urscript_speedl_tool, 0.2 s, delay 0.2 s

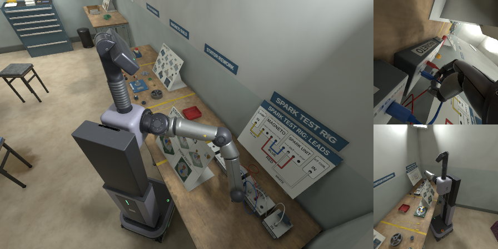R 319 903 500, 70 42 58, -62 -5 78, 0, tips 15 31 90, 16 46 91, 5 37 61, -8 34 54. Base. Camera 986, 2 73 68, 100 -3 0

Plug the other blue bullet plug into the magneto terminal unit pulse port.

speedl(in_tool([0.019, 0.000, 0.008, 0.00, 0.00, 0.00]), a=5)
rq_move(255)
set_thumb([0.000, -0.007, 0.006])
set_index([0.000, 0.009, 0.009])
set_middle([0.000, 0.000, -0.008])
set_ring([0.000, 0.000, -0.007])
set_base([0.000, 0.000, 0.00])
